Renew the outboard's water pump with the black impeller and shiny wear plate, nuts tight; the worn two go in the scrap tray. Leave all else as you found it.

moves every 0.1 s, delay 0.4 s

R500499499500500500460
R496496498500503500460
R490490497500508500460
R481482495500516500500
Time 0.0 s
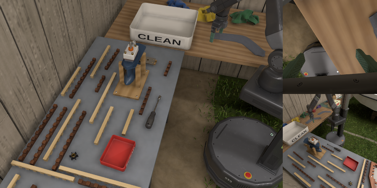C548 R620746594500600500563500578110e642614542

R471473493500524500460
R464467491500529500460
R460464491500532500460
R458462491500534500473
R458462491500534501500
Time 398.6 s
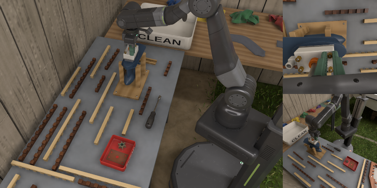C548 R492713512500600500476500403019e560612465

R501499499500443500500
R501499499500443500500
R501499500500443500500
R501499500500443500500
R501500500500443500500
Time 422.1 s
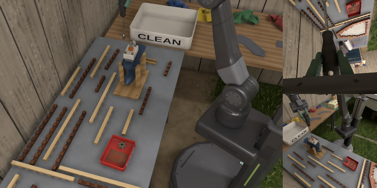C548 R483648513458567439582499443032e570612479

R513527492505501506500
R509521495503500504500
R505514497
R502509498501500500500
R501505498
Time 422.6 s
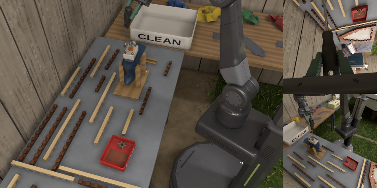C548 R489662509449566445581514442032e579606471

R501502499
R501502500
hold
R501501499
R499501500
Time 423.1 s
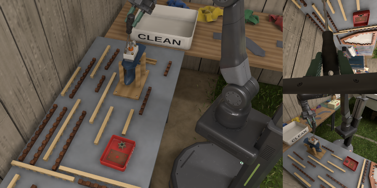C548 R490667508448566446580516443032e580606471

R498501501
R497501501
R497501501
R496501502
R495501503
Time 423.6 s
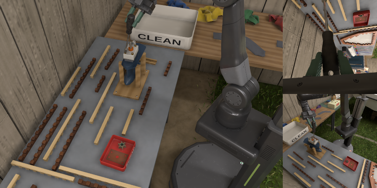C548 R490667509448566445581515443032e579606471

R492502505498500497500
R489499507495500493500
R487499508494501491500
R489499507494501491500
R495499504
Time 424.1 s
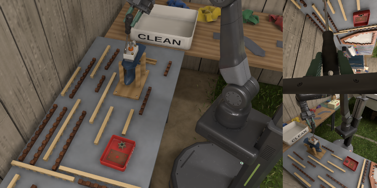C548 R487668510451566443581511443032e576608474

R500499500499500498500
hold
hold
R501500499
R501501499499501499500
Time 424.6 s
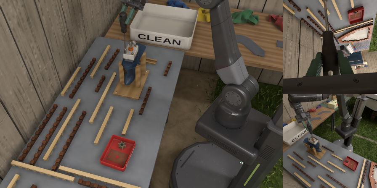C548 R482668514458567439581497442032e569613480

R501501500499508499500
R501500500499515500500
R501499499500518500500
R500499499500519499500
R500499500499519498500
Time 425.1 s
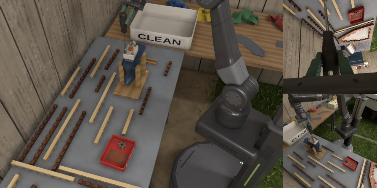C548 R482669514455567441578497438032e570612478

R500499500499519499500
R500499500499519499500
R500499500499520499500
R500499500499520499500
R500499500499520499500
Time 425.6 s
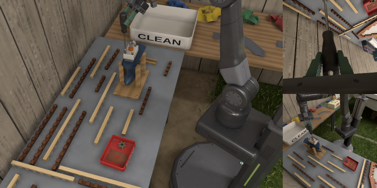C548 R482669514438567459553498415032e579606470

R500499500499521499500
R500499500499520499500
R500499500499515499500
R500499499498511499500
R500499499498509499500
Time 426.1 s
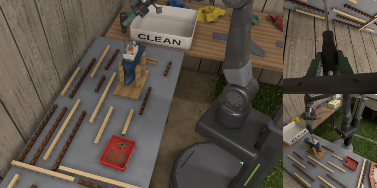C548 R482669515427566483521498402032e587601460

R500499499498508499500
R500499500498508499500
R500499499498508499500
R500499499498506499500
R500499499498504499500
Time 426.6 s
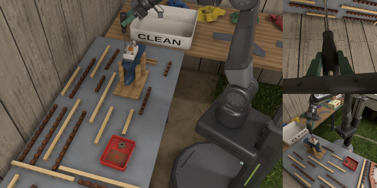C548 R482669515425566495504498400032e590600456

hold
hold
R500499499498500499500
R500498499498497499500
R501497499
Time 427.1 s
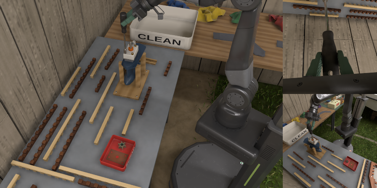C548 R482669515425566500498498400032e591600455

R501496498
R502492498
R501490498
R501487498
R501483499500498500500
R501478500501490500500
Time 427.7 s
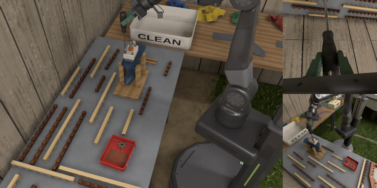C548 R482668515426567498500498400032e591600455

R502476500500482500500
R505476504500477500500
R508476507500474501500
R513481512500474501500
R518487517500474501500
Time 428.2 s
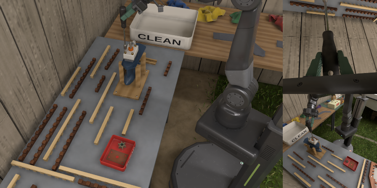C548 R482658514427568490511497401032e590600457

R520491519500473500500
R520494520500474500500
R518496517499478500500
R514496512499484500500
R508497505500491501500
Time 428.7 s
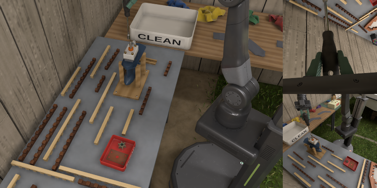C548 R488649521440567457556497417032e580607474

hold
hold
hold
R503505498501499501500
R506512495503498503500
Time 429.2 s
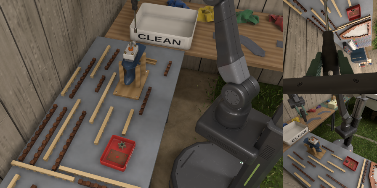C548 R495647528455567440578497438032e574613485

R511520493504496506500
R514526491505494508500
R514528492505494508500
R513527492505495507500
R509521494504496505500
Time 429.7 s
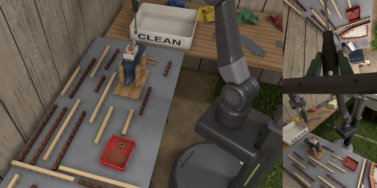C548 R496650527455567441579500439032e575612483

R506514497502498503500
R503509499501499501500
R501506499
R500503498
R501501499
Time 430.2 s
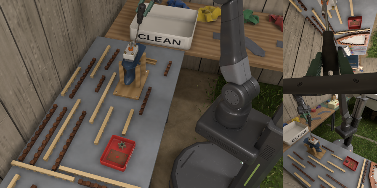C548 R503665523451565442584517448032e581608479

R501501499
hold
R499501500
R497501501
R496501501
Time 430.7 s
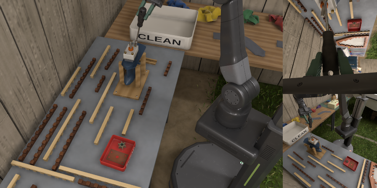C548 R503668523451565442584517449032e581608479

R497501501
R496501501
R495501502
R492500504498500497500
R488498507496500493500
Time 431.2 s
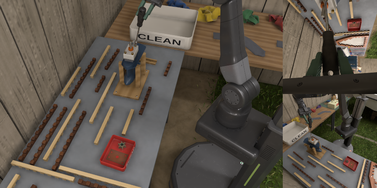C548 R502667524452565442584516449032e580609480

R486499507495500491500
R487500506495501491500
R493499503497501495500
hold
hold
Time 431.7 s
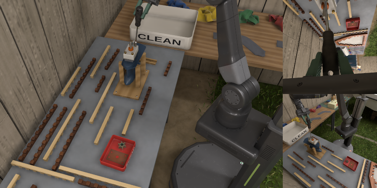C548 R498668526458566438585506448032e573614486

R501499499
hold
R500501499
R500501499500501500500
R500501499500508500500
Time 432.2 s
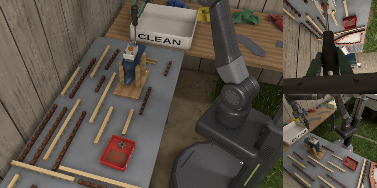C548 R495668528462567436585499447032e570616488

R501500499500515500500
R501498499500518500500
R500498500500518500500
R500498500500519499500
R500498500500519499500
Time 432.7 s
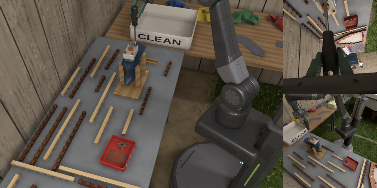C548 R495669528457567439580498441032e574613485

R500498500500519499500
R500498500500520499500
R500498500500520499500
R500498500499520499500
R500498500499520499500
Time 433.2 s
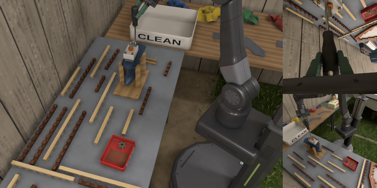C548 R495669528439566458556499417032e582607476

R500498500499520499500
R500498500499520499500
R500498500499519499500
R500498500499513499500
hold
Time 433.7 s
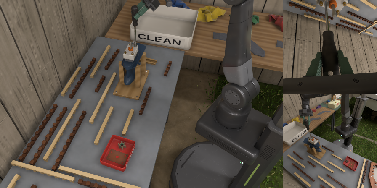C548 R494669529428566479527499404032e588603467

R501498500499503500500
hold
hold
R500498499499499499500
R500498499499497499500
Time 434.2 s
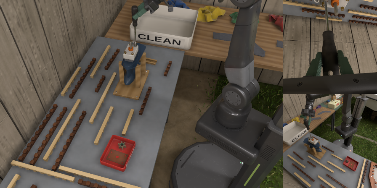C548 R494669529425566496505499400032e592601460

R501496499499497500500
R502495499
R501493498
R501490498
R501487499
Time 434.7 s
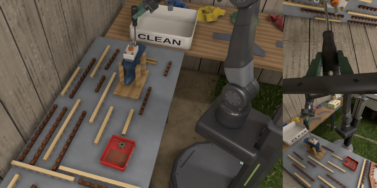C548 R494668529426567493508498400032e591601461

R501484499500499500500
R501480498501491500500
R500477497501482500500
R500476494500477500500
R499477489499474501500
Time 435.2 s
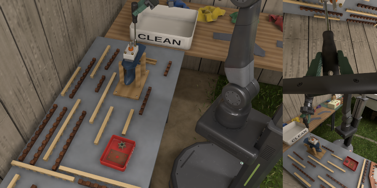C548 R494662529426567492508498400032e592600460

R498481482500474501500
R497486477500474500500
R496490473500473500500
R496493473500474501500
R497494477499479501500
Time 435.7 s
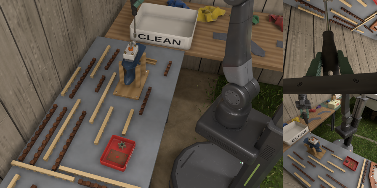C548 R494651524436567463549498413032e586604469

R498495482499484500500
R499497490500491500500
R500499496
hold
hold
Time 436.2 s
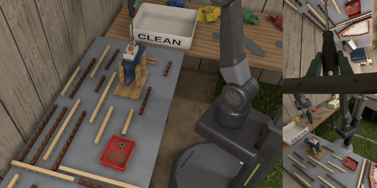C548 R492647512457567439581498441032e577608475

R504505498501500502500
R507512496502499503500
R511519493504499505500
R513526492505499507500
R514528491505498508500
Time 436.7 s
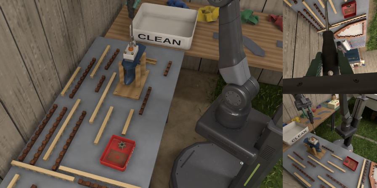C548 R492648511458567438582500443032e577608474

R513527492505498507500
R509522494504499505500
R506514497
R503509499
R501506499500500500500
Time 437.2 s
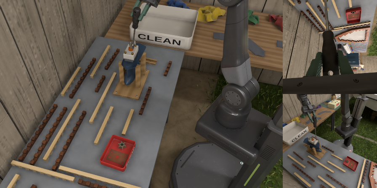C548 R498662507451565442583515446032e584604468

R500503499
R501501499
R501501499
hold
R499501500500500500500
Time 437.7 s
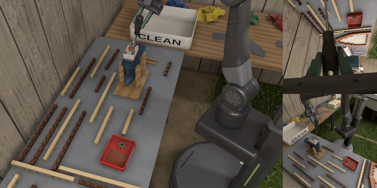C548 R499667506450565443583517447032e585604468

R498501501
R497501501
R496501502
R496501502
R496501502500500500500
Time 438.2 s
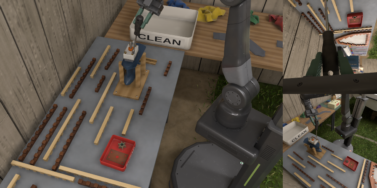C548 R499667506450565443583517447032e584604468

R492499504498500497500
R488498507496500493500
R486499508495500491500
R488499507495501492500
R494499504497501495500
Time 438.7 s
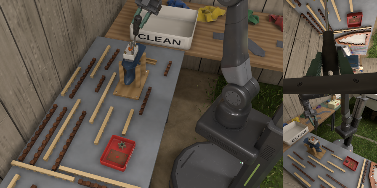C548 R498668508452566442583514447032e583605470

hold
hold
hold
hold
R501501499
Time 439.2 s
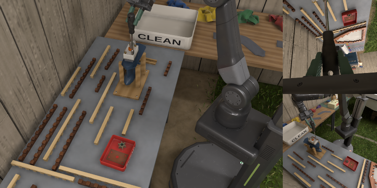C548 R492668511460567437584499446032e574610477

R501502499500501500500
R500501499500507500500
R500499500500515500500
R501498500500518500500
R501499500500519500500
R500499500500519499500
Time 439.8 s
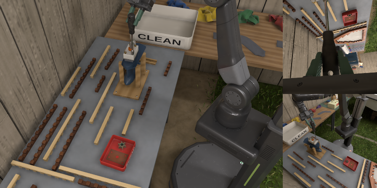C548 R492669511459567438583499444032e575609476

R500499500500519499500
R500499500500519499500
R500499500500519499500
R500499500500520499500
R500499500500520499500
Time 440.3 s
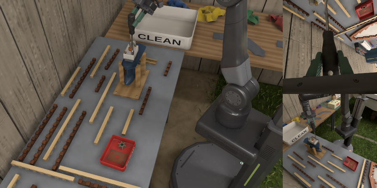C548 R491669511442566453562499422032e583604469

R500499500500520499500
R500499500500519499500
R500498500500515499500
R500498500500511499500
R501498500500509499500
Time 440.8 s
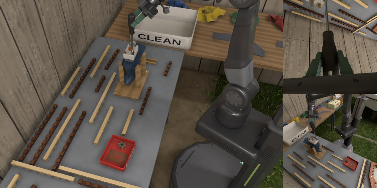C548 R491669512428566478529499404032e593600457

R501498500499508499500
R501498500499508500500
R501498500500508500500
R501498500500506500500
hold
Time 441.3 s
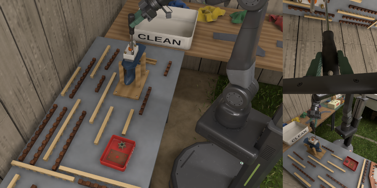C548 R491669512426566493509499400032e597599452

hold
R500498499499500499500
R500498499500497499500
R501496499
R502496499
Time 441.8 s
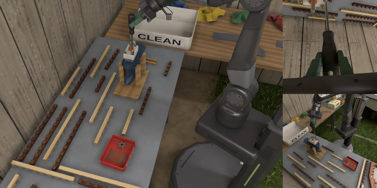C548 R491669512425566497503499400032e598599451

R502494500
R501491500
R501487500
R501483499500498500500
R501479499500491501500
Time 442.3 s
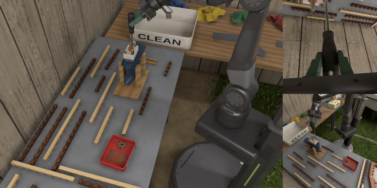C548 R491667512426567495505499400032e598599452

R500476500500484501500
R499475505500479500500
R498476510500477500500
R497482517499476500500
R497488523499476500500
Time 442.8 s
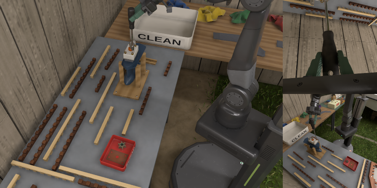C548 R491658512426567488515499401032e597599453

R496492527500476501500
R497494526500477501500
R498495521500481501500
R499496515500486501500
R500497507500493500500
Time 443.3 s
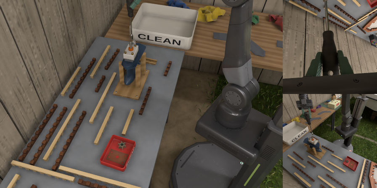C548 R489648521439567458556498417032e580606474

R500498501500498500500
hold
hold
R503506497501499501500
R506512495502498503500
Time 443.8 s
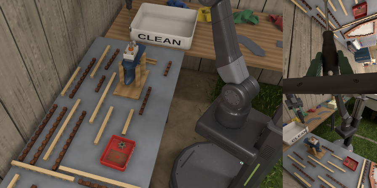C548 R488647530452567443576499435032e571615487

R510519492504498506500
R513526490506497507500
R514528490506497507500
R513527491505497506500
R509522494504497504500
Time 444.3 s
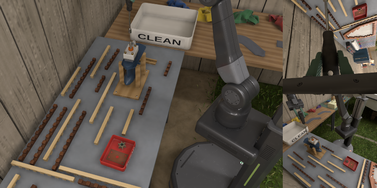C548 R490651529451566443577503436032e574612484

R505514496503498502500
R503509498
R501506499
R501503500
R501501499
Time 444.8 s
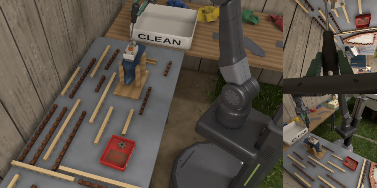C548 R495665525446565447579518442032e579609479

R501501499
hold
R499501500
R498501501
R497501501
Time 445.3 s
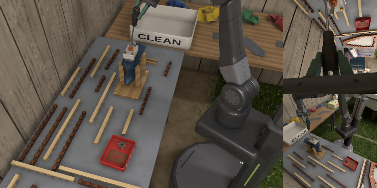C548 R496667525446565447579518442032e579609479

R496501501
R496501501
R496502503
R492501505498501497500
R488499508495501493500
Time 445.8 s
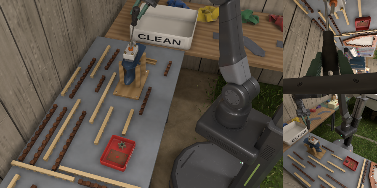C548 R495667525447565446580517442032e578610480

R487499509494500492500
R489499508494500492500
R494499504497500495500
hold
hold
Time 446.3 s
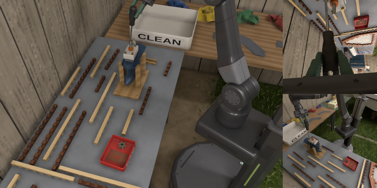C548 R491668528452566442580507441032e571615486

R501499499
hold
R500500499
R501501499500502500500
R501501499500508500500
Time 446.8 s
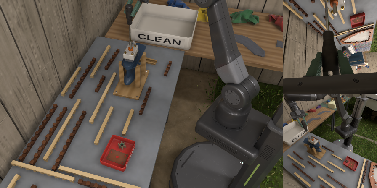C548 R488668530456567440581500441032e568617489

R500499500500515500500
R500498499500518500500
R500498500500519500500
R500498500500519500500
R500498500500519499500
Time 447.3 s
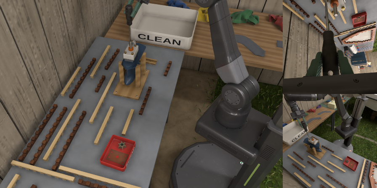C548 R488669530453567442577499437032e570616487

R500498500500519499500
R500498500499520499500
R500498500499520500500
R500498500500519499500
R500498500500515499500
